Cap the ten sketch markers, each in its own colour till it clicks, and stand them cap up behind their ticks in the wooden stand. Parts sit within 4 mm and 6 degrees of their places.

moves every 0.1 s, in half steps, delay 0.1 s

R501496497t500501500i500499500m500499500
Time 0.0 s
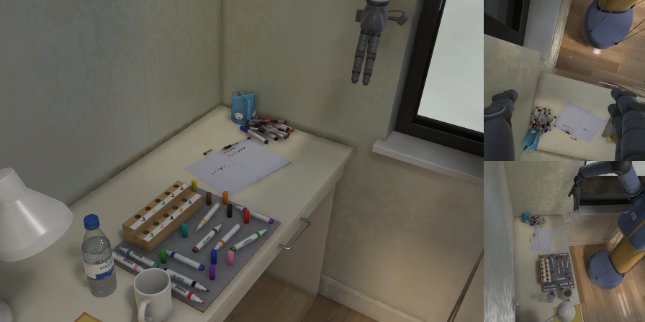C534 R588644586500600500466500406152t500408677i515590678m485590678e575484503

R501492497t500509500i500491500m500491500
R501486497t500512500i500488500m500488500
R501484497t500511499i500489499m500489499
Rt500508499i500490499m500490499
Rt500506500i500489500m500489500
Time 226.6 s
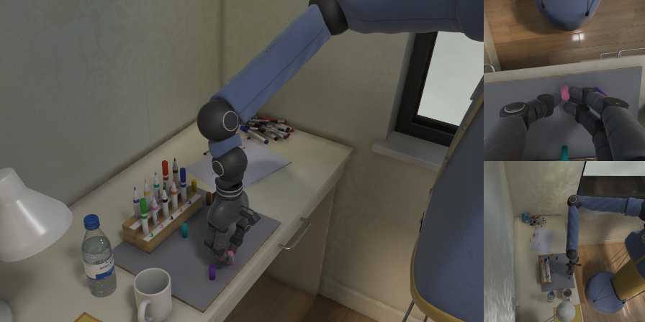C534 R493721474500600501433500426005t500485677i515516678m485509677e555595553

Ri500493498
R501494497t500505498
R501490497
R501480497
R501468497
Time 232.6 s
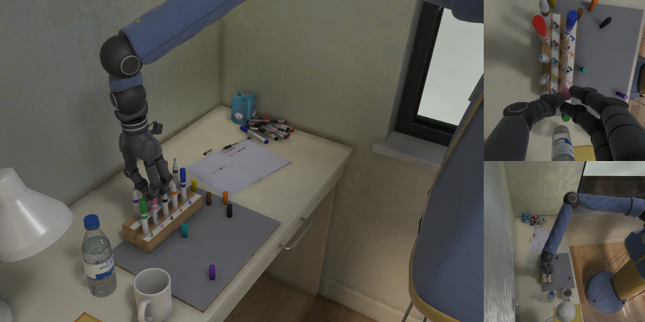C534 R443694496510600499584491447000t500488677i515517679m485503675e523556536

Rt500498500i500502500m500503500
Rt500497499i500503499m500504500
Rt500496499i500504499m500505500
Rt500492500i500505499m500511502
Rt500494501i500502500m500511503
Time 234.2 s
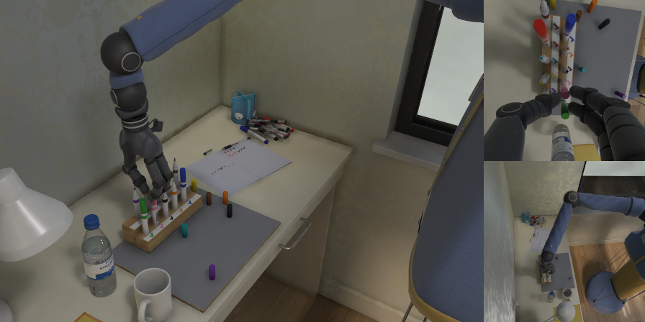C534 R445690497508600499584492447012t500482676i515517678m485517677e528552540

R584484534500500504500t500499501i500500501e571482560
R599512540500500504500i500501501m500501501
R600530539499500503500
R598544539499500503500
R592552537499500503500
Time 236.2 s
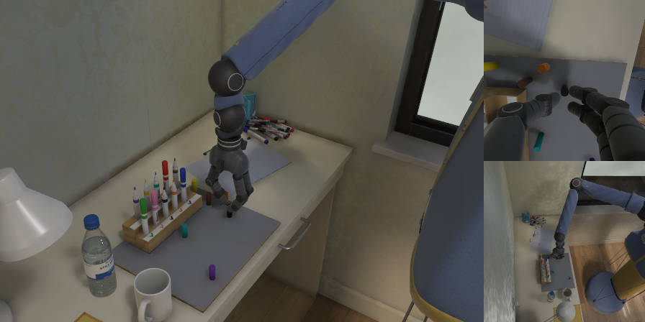C534 R492718518499600499585500447013t500482677i515517678m485517678e566566566

R504512498e496506497
R501506497
R501502497
hold
Rt500504500i500495500m500496500
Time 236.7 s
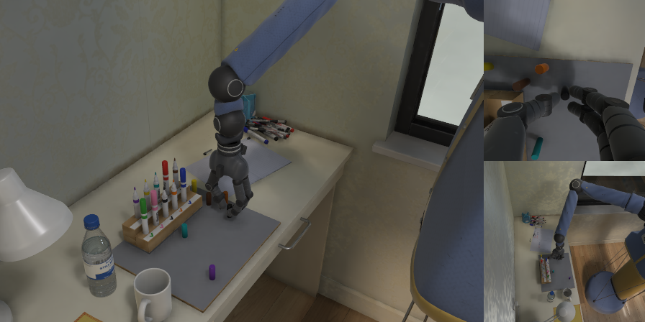C534 R492721518499600499585500447013t500482677i515517678m485517678e565568565

Rt500505500i500494500m500495500
Rt500505500i500494500m500495500
Rt500499500i500499499m500495500
Rm500495500
Rt500503499i500496499m500499500
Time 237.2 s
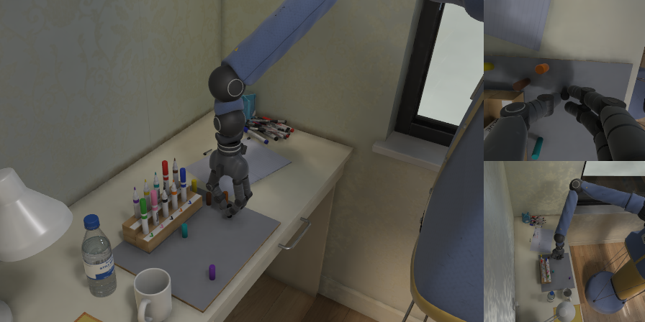C534 R492721518499600499585500447007t500483677i515515679m485511678e565567565

Rt500508498i500494499m500499499
Rt500508497i500493498m500499498
hold
R501494497t500505498i500492497
R501488497
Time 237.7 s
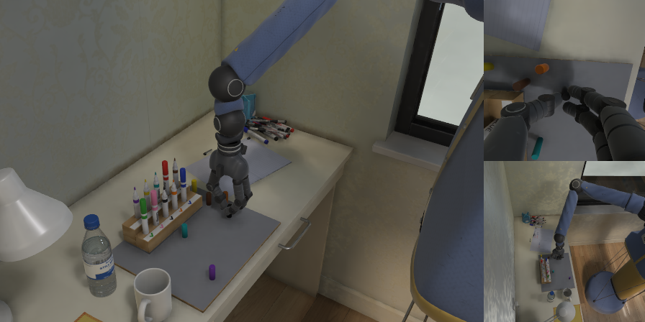C534 R492721518499600499585500447003t500486676i515515679m485508676e565567565

R501478497
R501468497
R501458497
R501454497
R501468497
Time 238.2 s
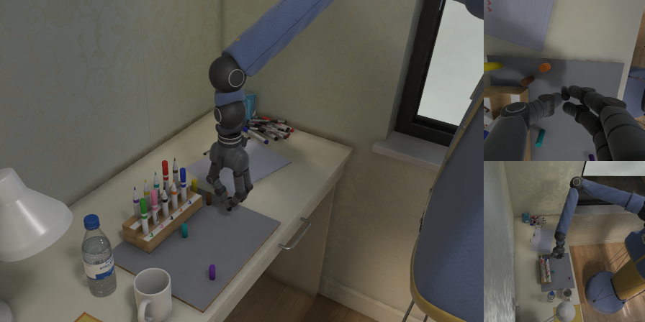C534 R492713518499600499585501447003t500486677i515515679m485508676e567564566

hold
R499498498
hold
hold
hold
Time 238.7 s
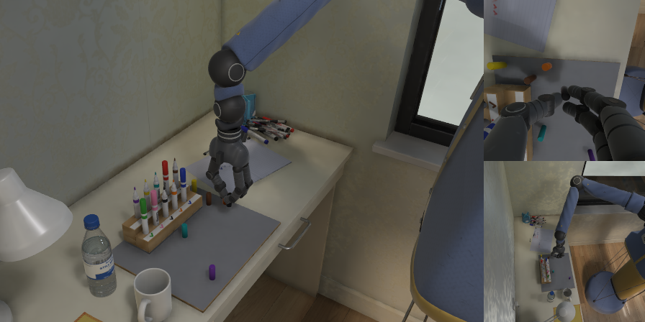C534 R492711518499600499585500447003t500486677i515515679m485508676e568562566

hold
R502496499
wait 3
R485480492501500497500t500508497i500488495m500497499
R465458485500500496500t500513495i500485494m500494498
R435438476499500494500i500484494m500493498e443466474
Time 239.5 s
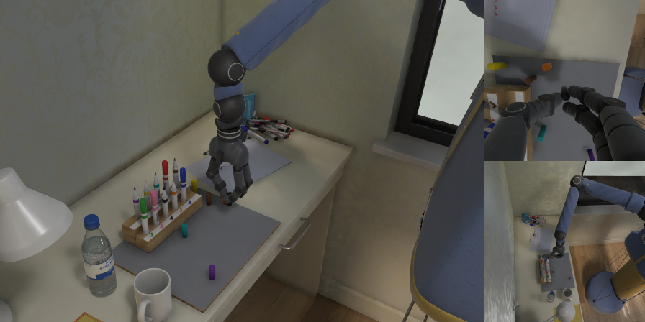C534 R491709518500600499585500447003t500486676i515515679m485508676e567561566

R414426471499500494500e424458464
R401422467502500495500i500483493m500498499
R400424465502500495500
R397432464499500494500
R397442464499500494500
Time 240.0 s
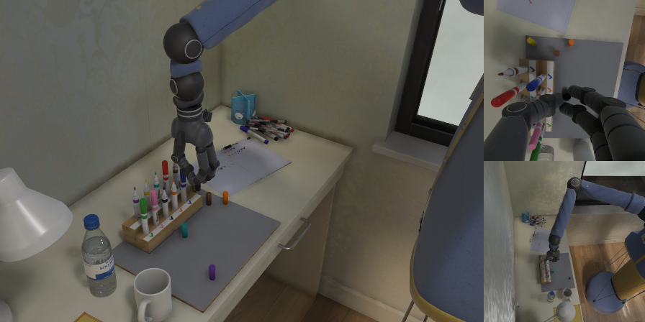C534 R468691511505600499585496447000t500488676i515515680m485502675e547551556

R421470472501500493500
R448494480502500495500
R476502490501500497500
hold
hold
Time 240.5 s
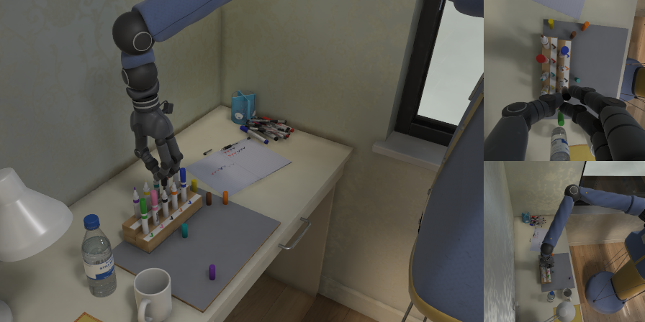C534 R449684504511599498584490447000t500488676i515515680m485502674e531549543

hold
R499504498502500504500
R499510498
R499512498500500504500
R501512497
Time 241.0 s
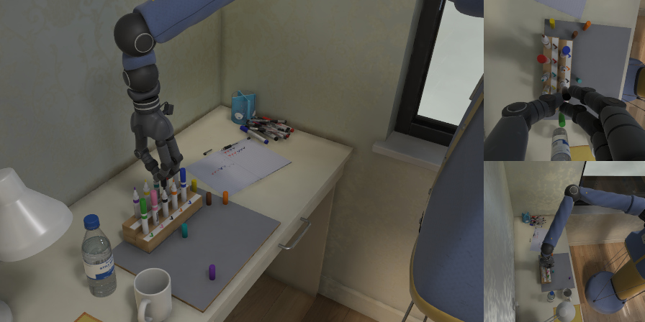C534 R449685505509600499584492447000t500488676i515515680m485502674e531550543

R504516498500500500500e494508497
R502520499e489510492
R499522498e491520496
R501524497
R501518497
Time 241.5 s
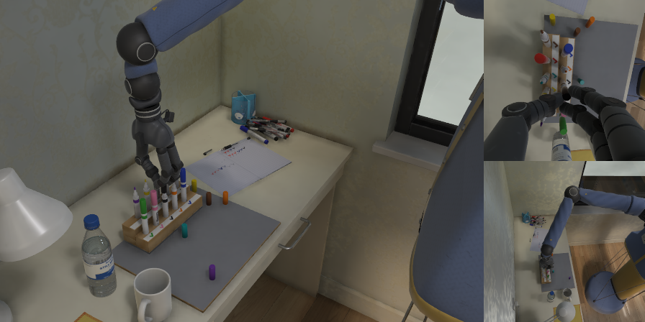C534 R449691505508600498584492447000t500488676i515515680m485502674e531553543

R503514496
R501512497
R501512497
R504512498
R504510498
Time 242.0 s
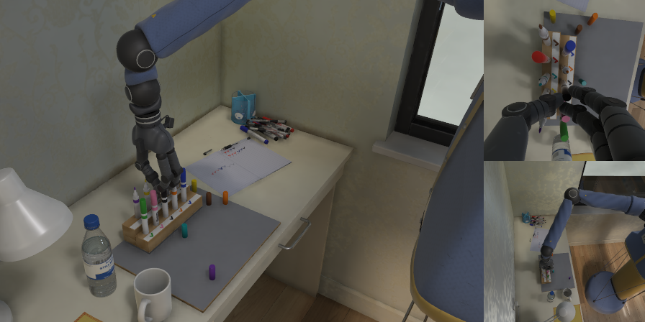C534 R449694505508600499585493447000t500488676i515515679m485502675e530555542

R504502498t500509496
R504490498
R504480498
R503472496
R503478496
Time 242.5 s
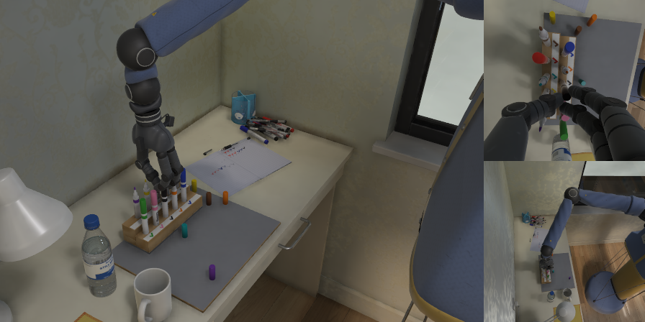C534 R449692505508600499584492447000t500488676i515515679m485502674e531553543

hold
Ri500482492
hold
hold
R501508497
